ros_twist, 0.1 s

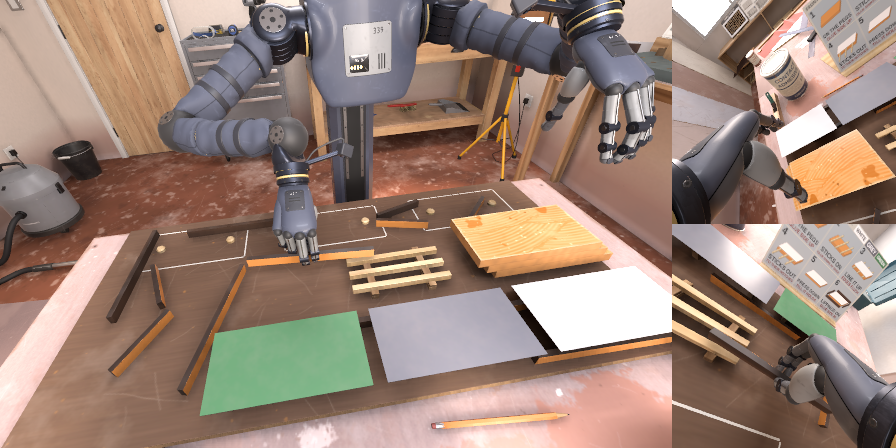R 529 -237 65, -1 0 -100, 99 -12 -1, 5, tips 15 37 123, 23 57 125, 6 57 125, -10 40 61, -21 40 55. L 606 184 272, 0 0 -100, -100 0 0, 96, tips 15 12 123, 21 -106 124, 4 -106 125, -13 -107 122, -28 -104 102. Base. Camera 965 -248 482, -77 12 -63, 20 98 -6

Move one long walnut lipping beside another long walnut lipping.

right_twist: {linear: {x: 0.193, y: -0.063, z: -0.004}, angular: {x: 0.02, y: 0.01, z: -0.55}}
right_gripper: {position: 0.000}
right_thumb: {thumb_x: 0.000, thumb_y: 0.000, thumb_z: 0.000}
right_index: {index_x: 0.000, index_y: 0.000, index_z: 0.000}
right_middle: {middle_x: 0.000, middle_y: 0.000, middle_z: 0.000}
right_ring: {ring_x: 0.000, ring_y: 0.000, ring_z: 0.000}
right_little: {little_x: 0.000, little_y: 0.000, little_z: 0.000}
left_twist: {linear: {x: 0.000, y: 0.000, z: 0.000}, angular: {x: 0.00, y: 0.00, z: 0.00}}
left_gripper: {position: 0.096}
left_thumb: {thumb_x: 0.000, thumb_y: 0.000, thumb_z: 0.000}
left_index: {index_x: 0.000, index_y: 0.000, index_z: 0.000}
left_middle: {middle_x: 0.000, middle_y: 0.000, middle_z: 0.000}
left_ring: {ring_x: 0.000, ring_y: 0.000, ring_z: 0.000}
left_little: {little_x: 0.000, little_y: 0.000, little_z: 0.000}
cmd_vel: {linear: {x: 0.000, y: 0.000}, angular: {z: 0.00}}
